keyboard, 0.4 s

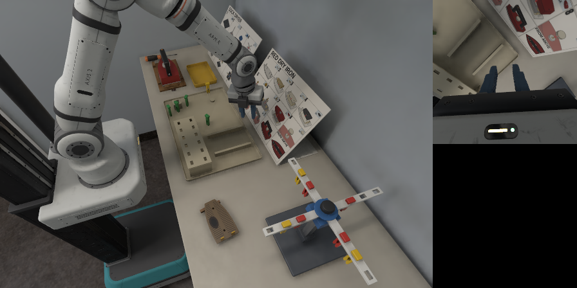R 94 598 608, 16 99 4, 93 -14 -33, 28. Base. Camera 811, -3 78 62, 100 4 0

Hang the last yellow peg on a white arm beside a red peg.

> a50 f21 w99 i4 e14 l3
